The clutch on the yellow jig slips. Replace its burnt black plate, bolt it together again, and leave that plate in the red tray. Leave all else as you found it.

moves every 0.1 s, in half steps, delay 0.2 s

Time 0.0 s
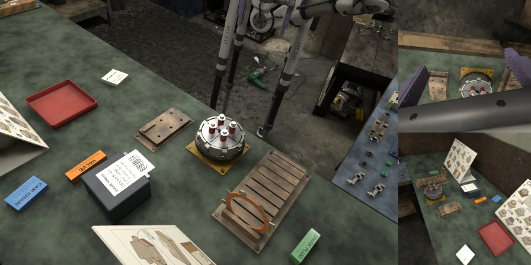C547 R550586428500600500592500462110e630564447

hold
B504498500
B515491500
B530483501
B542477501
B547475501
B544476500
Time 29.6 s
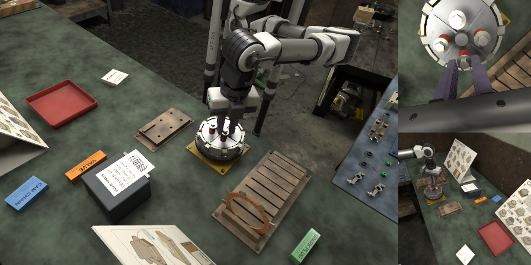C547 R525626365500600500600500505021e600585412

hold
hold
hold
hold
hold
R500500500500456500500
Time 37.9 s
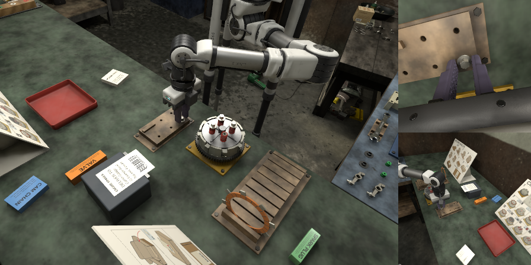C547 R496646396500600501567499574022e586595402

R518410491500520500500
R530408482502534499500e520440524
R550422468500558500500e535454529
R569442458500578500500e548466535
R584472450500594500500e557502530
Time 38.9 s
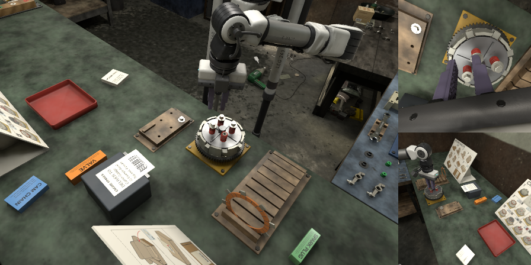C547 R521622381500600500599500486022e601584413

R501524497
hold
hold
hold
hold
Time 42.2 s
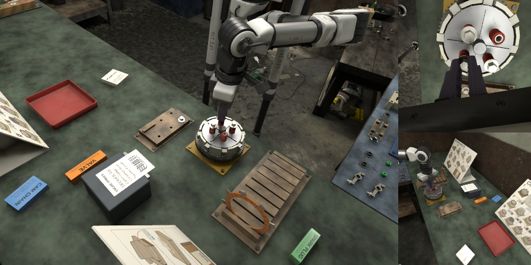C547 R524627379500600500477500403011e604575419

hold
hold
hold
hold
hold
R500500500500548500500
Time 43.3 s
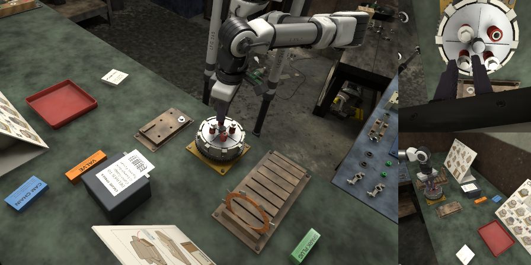C547 R524627379500600500448500415021e605577418

R500500500500622500500e500516494
R500500500498622501500e499506498
R500500500498622501500e500500500
R500500500500622500500e500498500
R500500500499622498500
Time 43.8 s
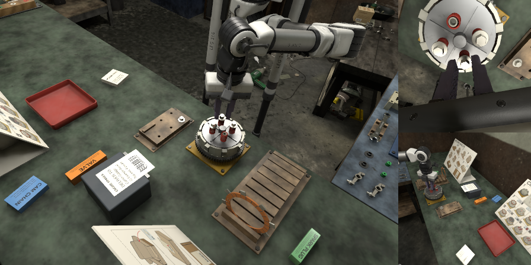C547 R524627379500600500400500507021e605584416

R500500500500620500500e498496501
R500500500500620500500
R500498500500622500500e501496502
R498502501500622500500e500498500
R500500500500622500500e501496502
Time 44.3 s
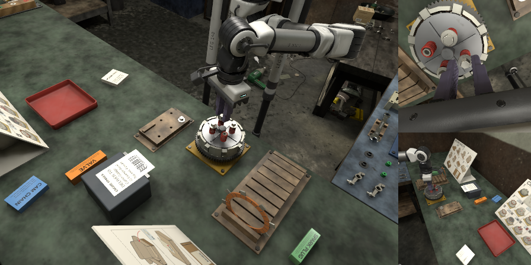C547 R524627379500600500459500591021e605585416

R500500500500622500500e501496502
R502500499500622500500
R500500500500622500500e501496502
R500502500500622500500
R500498500499620498500e500498500
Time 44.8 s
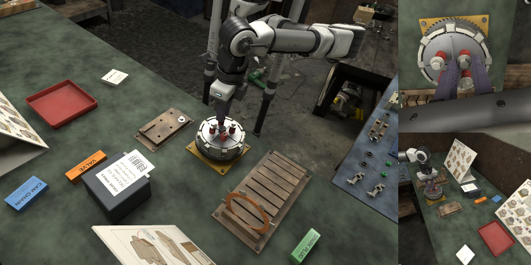C547 R524627379500600500562500578021e605585415

R500500500500620500500e501496502
R500500500500622500500e500500500
R500500500500614500479e499492503
R500500500500576500500
R500500500500532500500
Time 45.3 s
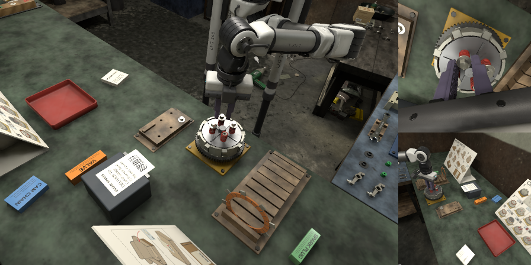C547 R524627379500600500598500482021e605585416

R500500500500508500500
hold
hold
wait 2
R500500500500452500500
R500500500500404500500e499462515
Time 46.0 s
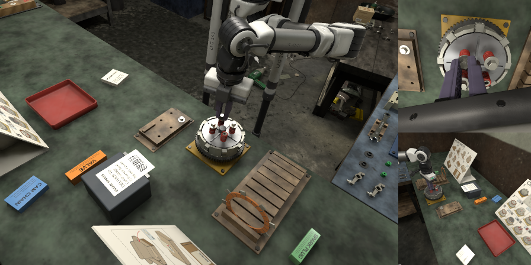C547 R524627379500600500591500459011e605584416

R500500500500380500500
R500500500500378500500
R500500500500378500500e500486504
R500500500500378500500
R500500500500378500500e499504498
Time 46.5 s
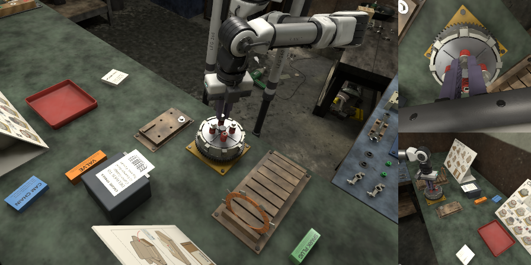C547 R524627379500600500594500533011e605576419

R500500500500378500500e500502500
R500500500500378500500e500510496
R500500500500378500500
R500500500500378500500e500500500
R500500500500378500500e501498502
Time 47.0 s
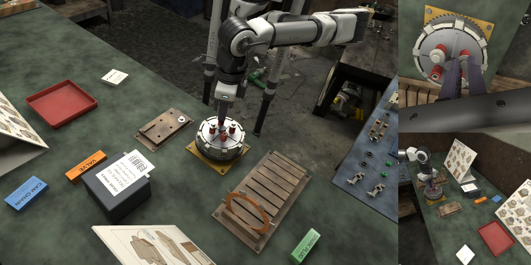C547 R524627379500600500514500599011e605576419

R500500500500378500500e501506497
R500500500500378500500e501496502
R500500500500380500500e502504499
R500500500500378500500e501498502
R500500500500378500500e499504498
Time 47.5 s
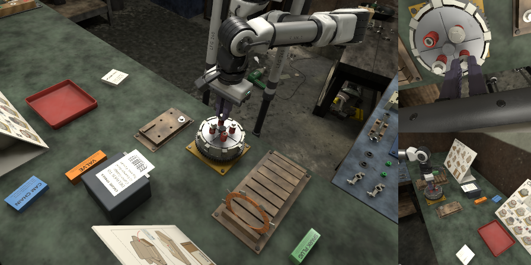C547 R524626379500600500419500558011e604575419

R500500500500378500500e501496502
R500500500500378500500e502504499
R500500500500378500500e501498502
R500500500500378500500e499504498
R500500500500378500500e501496502
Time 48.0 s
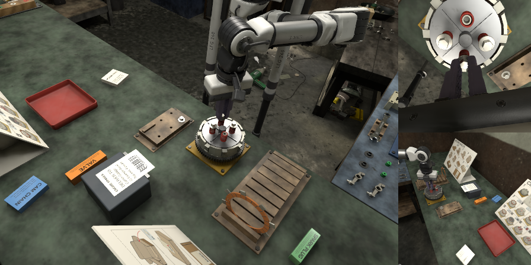C547 R524626379500600500411500455011e605575419

R500500500500378500500
R500500500500386500510
R500500500500426500500
R500500500500468500500e497492503
hold
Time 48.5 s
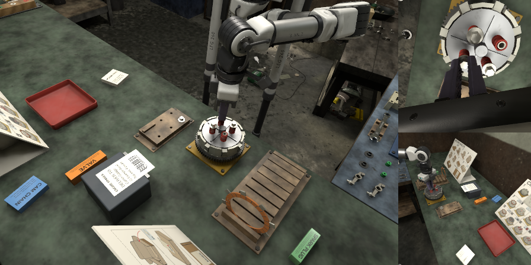C547 R524626379500600500496500400011e604571421

hold
R500500500
hold
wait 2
R500500500500548500500
R500500500500596500500
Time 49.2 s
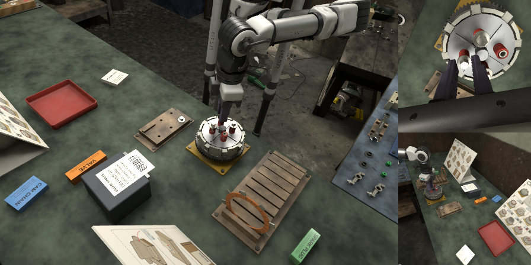C547 R524627379500600500510500401021e604570422

R500500500500620500500
R500500500499620498500
R502500499499622498500e501546480
R500500500500622500500
R500502500500622500500
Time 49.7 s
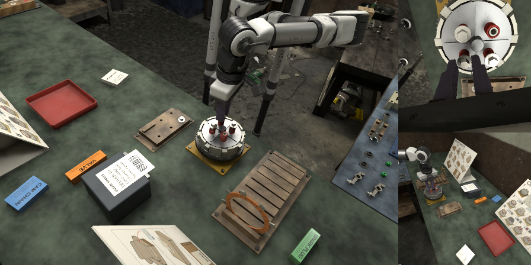C547 R524626379500600500439500420021e605578418

R500500500500622500500e501506497
R500500500500622500500
R500498500500620500500e501492504
R500502500500620500500e500502500
R500500500500622500500e500502500
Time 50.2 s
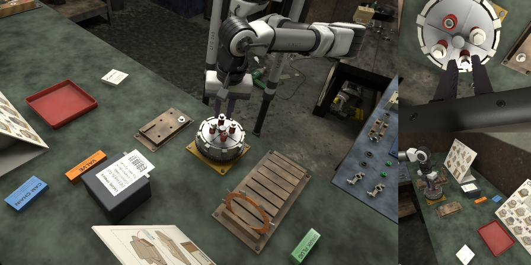C547 R524626379500600500401500517021e605584415

R500500500500622500500e500500500
R500500500500622500500
R500500500500622500500e501494502
R500502500500622500500
R500498500500620500500e500488504
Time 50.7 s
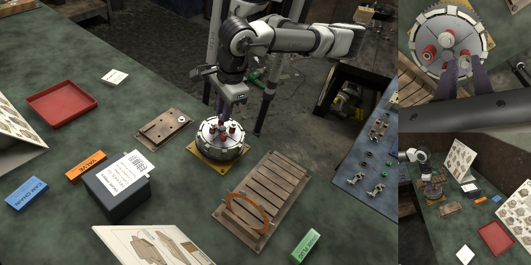C547 R524626379500600500469500595021e605585415

R500500500500622500500e498496501
R502500499500622500500e499504498
R500502500500622500500e500502500
R500500500500622500500
R500498500499622498500e499490503
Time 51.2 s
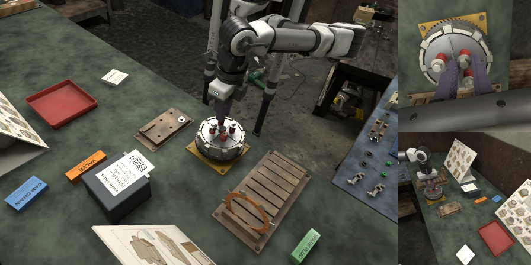C547 R524626379500600500570500571021e605585416

R498500501500622500500e500496500
R500500500500614500479e500498500
R500502500500574500500
R500500500500532500500
hold
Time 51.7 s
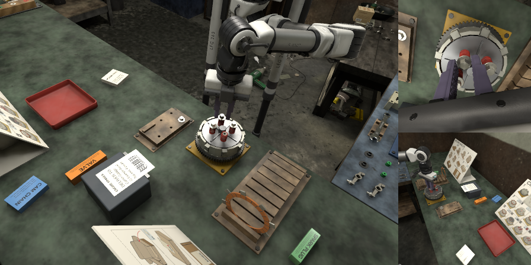C547 R524626380500600500596500473021e605585415

hold
hold
hold
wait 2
R499500498500452500500
R499500498500404500500e499462513
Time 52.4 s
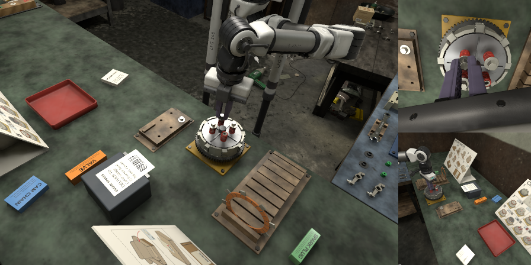C547 R524627380500600500591500460011e605585415

R500500500500380500500
R502500499499380498500
R502500499500378500500e499470513
R502500499500378500500e500488506
R502500499500378500500e501498502
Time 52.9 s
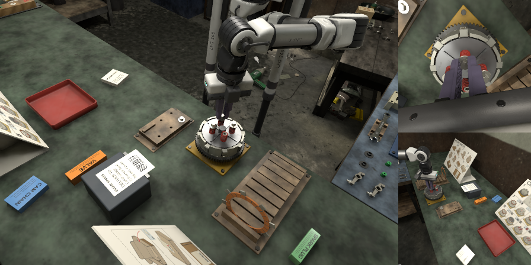C547 R524626379500600500594500533011e605577418

R500500500500378500500e499502498
R500500500500378500500e499502498
R502500499500380500500e500500500
R502500499500380500500e500500500
R502500499500378500500e500500500
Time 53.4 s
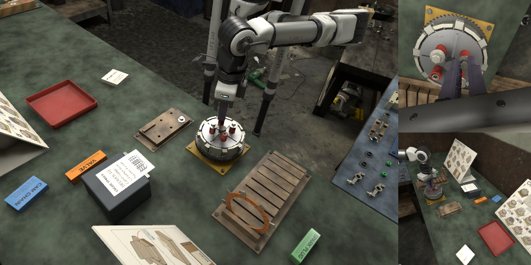C547 R524626379500600500514500599011e605576419

R500500500500378500500e497490503
R500500500500378500500e501498502
R500500500500378500500e499494503
R500500500500378500500e501506497
R500500500500378500500e501498502
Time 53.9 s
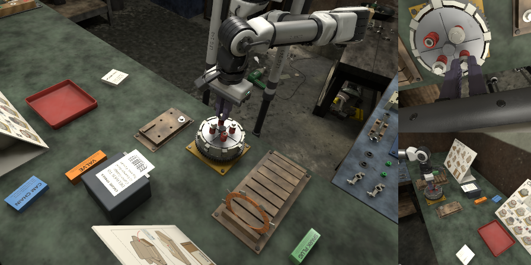C547 R524626379500600500419500559011e604575419

R500500500500380500500e502504499
R500500500500380500500e501496502
R500500500500378500500e501504497
R500500500500378500500e501496502
R500500500500378500500e499504498
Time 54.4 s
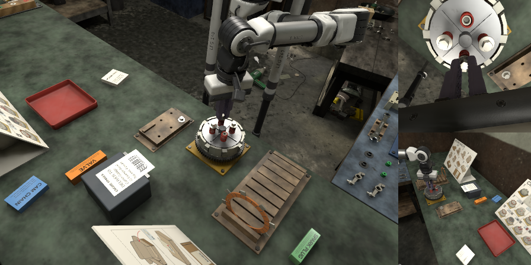C547 R524626379500600500410500456011e604575419

R500500500500378500500e500492504
R500500500500386500510
R500500500500424500500
R498500501500468500500
hold
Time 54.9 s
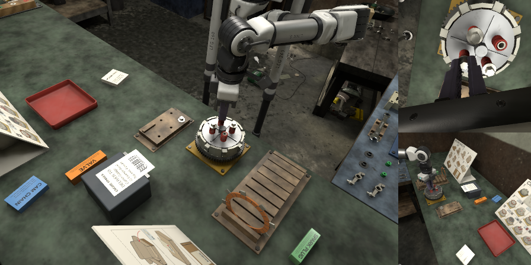C547 R524626379500600500495500400011e604573420

hold
R500500500500500500500
hold
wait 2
R500500500500548500500
R500500500500596500500
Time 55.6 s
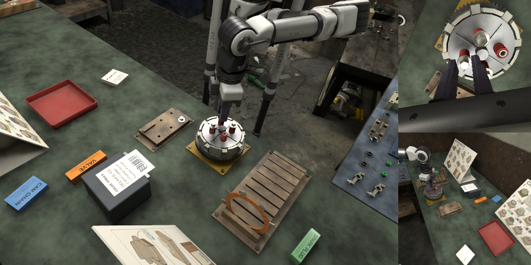C547 R524626379500600500510500400021e604571421

R502500499500620500500e505550479
R500500500500622500500
R500500500500622500500
R500500500500622500500
R500500500500622500500e500516494
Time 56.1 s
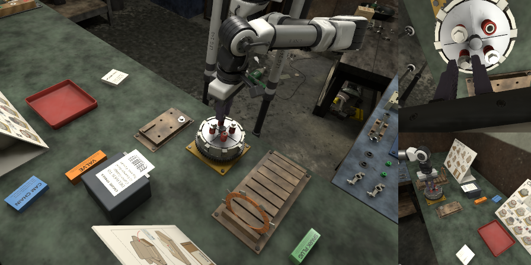C547 R524626379500600500430500428021e605580417

R500502500500622500500e499504498
R500500500500620500500e501496502
R500500500500620500500e501496502
R500500500498622501500
R500500500500622500500e500500500
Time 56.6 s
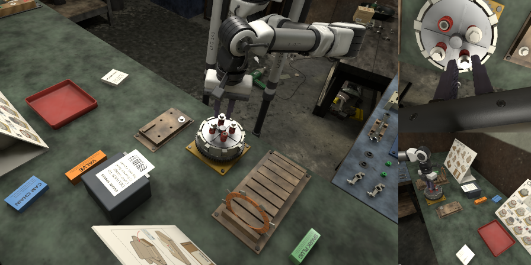C547 R524626379500600501404500528021e605584416

R500500500500622500500
R500498500500622500500e501496502
R500502500500622500500e501498502
R502500499500620500500e500500500
R500500500500622500500e501496502
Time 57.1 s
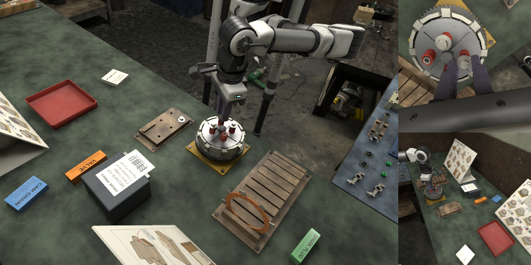C547 R524626379500600500481500598021e605585415

R500500500500622500500
R500500500500622500500e499492503
R500500500500622500500
R500498500499622498500e500498500
R498502501500622500500e497498499
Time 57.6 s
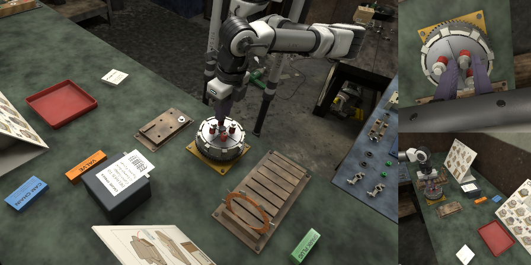C547 R524626379500600500578500563021e605585416

R500500500500620500500e500500500
R500500500500614500479e501496502
R500500500500576500500
R500500500500532500500e499490503
hold
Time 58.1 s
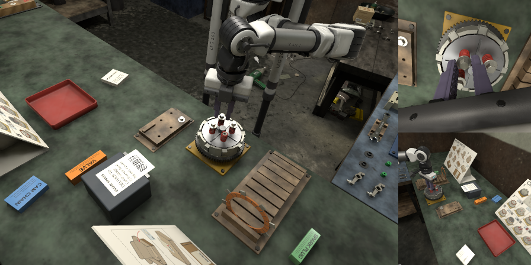C547 R524626379500600500594500465020e605585416

hold
R500500500500500500500
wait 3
R500500500500452500500
R500500500500404500500
R500500500500380500500
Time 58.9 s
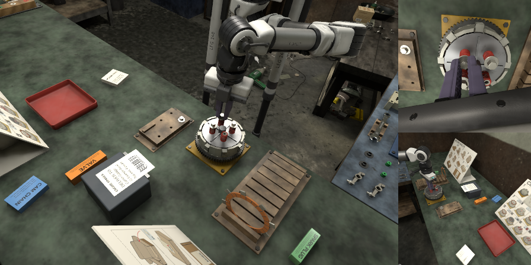C547 R524626379500600500592500461011e605583416

R500500500500378500500
R500500500500378500500e498484507
R500500500500378500500
R500500500500378500500e502504499
R500500500500378500500e500500500
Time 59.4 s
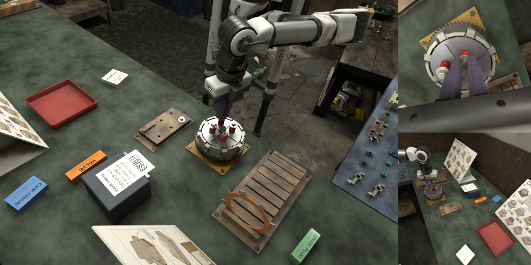C547 R524626379500600500579500561011e605576419

R500500500500378500500e500510496
R500500500500378500500e501496502
R500500500500378500500e504506499
R500500500500378500500
R500500500500378500500e503500501
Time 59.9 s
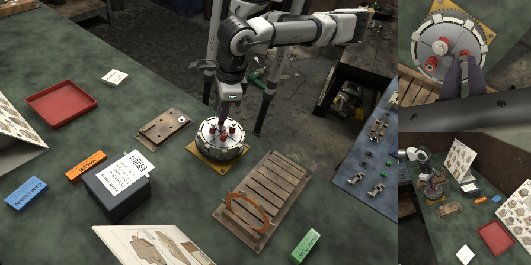C547 R524626379501600500482500598011e604576419

R500500500500378500500e501498502
R500500500500378500500e504508499
R500500500500378500500e501496502
R500500500500378500500e502504499
R500500500500378500500e501498502
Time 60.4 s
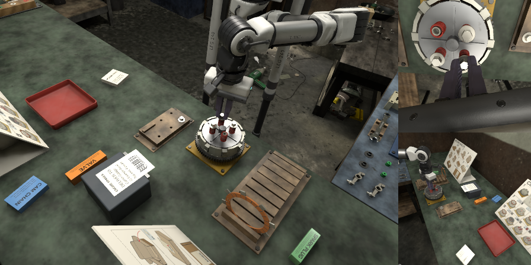C547 R524626379500600501404500529011e604575419

R500500500500378500500e502504499
R500500500500378500500e501496502
R500500500500378500500e499504498
R500500500500378500500e499496503
R500500500500378500500
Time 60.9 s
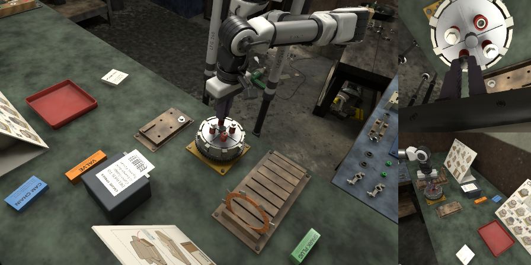C547 R524626379500600500430500429011e604575419

R500500500500386500510
R500500500500426500500e495474510
R500500500500468500500
hold
hold
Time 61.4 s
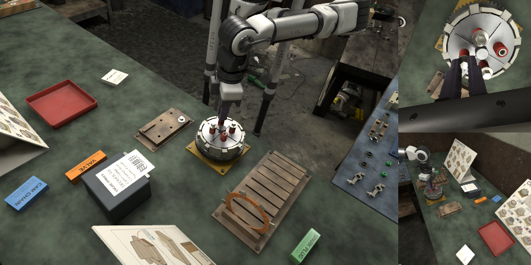C547 R524626379500600500509500400016e604570422

hold
hold
R500500500500548500500
R500500500500596500500
R500502500500620500500
R500502500499622498500
